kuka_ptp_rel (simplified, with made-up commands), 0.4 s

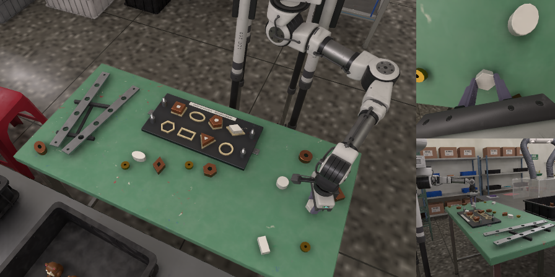R joints -63 90 98 91 -90 -83 54, 767 170 22, 0 0 -100, -99 -15 0, 36. Torso joints 617. Base. Camera 1272 -89 1023, -57 -10 -81, -18 98 0

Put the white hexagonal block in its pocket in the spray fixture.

PTP_REL {A1 -0.17, A2 3.80, A3 -4.12, A4 7.20, A5 -3.29, A6 -3.53, A7 -4.56}
GRIP(26.3)
SET_torso({t1 -1.2})
